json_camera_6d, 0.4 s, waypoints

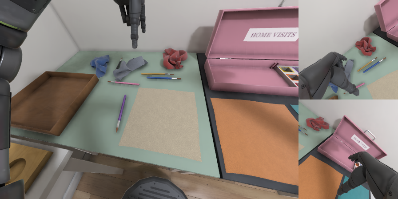R 397 -66 195, 7 61 79, 19 -78 59, 96, tips 15 -12 123, 21 106 124, 4 106 125, -13 107 122, -28 104 102. L -32 -208 326, 7 61 79, -19 78 -59, 72, tips 15 12 123, 15 -105 124, 6 -44 77, -11 -40 69, -22 -39 63. Base. Head 12 32. Camera 1115, -7 -61 -79
{"right": {"position": [0.397, -0.066, 0.195], "rotation": [-0.980, -0.106, 0.170, 0.188, -0.783, 0.593], "gripper": 0.096, "thumb": [0.015, -0.012, 0.123], "index": [0.021, 0.106, 0.124], "middle": [0.004, 0.106, 0.125], "ring": [-0.013, 0.107, 0.122], "little": [-0.028, 0.104, 0.102]}, "left": {"position": [-0.032, -0.208, 0.326], "rotation": [0.980, 0.105, -0.170, -0.187, 0.783, -0.593], "gripper": 0.072, "thumb": [0.015, 0.012, 0.123], "index": [0.015, -0.105, 0.124], "middle": [0.006, -0.044, 0.077], "ring": [-0.011, -0.040, 0.069], "little": [-0.022, -0.039, 0.063]}, "base": [0.000, 0.000, 0.000], "head": [0.202, 0.550]}

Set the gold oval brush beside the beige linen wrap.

{"right": {"position": [0.397, -0.066, 0.195], "rotation": [-0.980, -0.105, 0.171, 0.188, -0.783, 0.593], "gripper": 0.096, "thumb": [0.015, -0.012, 0.123], "index": [0.021, 0.106, 0.124], "middle": [0.004, 0.106, 0.125], "ring": [-0.013, 0.107, 0.122], "little": [-0.028, 0.104, 0.102]}, "left": {"position": [-0.013, -0.201, 0.345], "rotation": [0.980, 0.105, -0.170, -0.187, 0.783, -0.593], "gripper": 0.052, "thumb": [0.015, -0.002, 0.124], "index": [0.015, -0.090, 0.123], "middle": [0.006, -0.044, 0.075], "ring": [-0.010, -0.040, 0.067], "little": [-0.021, -0.039, 0.060]}, "base": [0.000, 0.000, 0.000], "head": [0.202, 0.550]}
